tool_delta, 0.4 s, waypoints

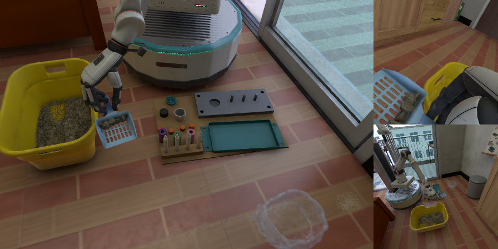R -245 652 586, 7 97 -23, -86 -5 -50, 16, tips 22 45 177, 31 84 180, 6 82 179, -16 62 159, -31 63 143. Base. Camera 895, 3 78 62, 100 -4 0

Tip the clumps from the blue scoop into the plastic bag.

R573440516502500492485t502525492i498487496m500488494r500502502l500500500 B500500500
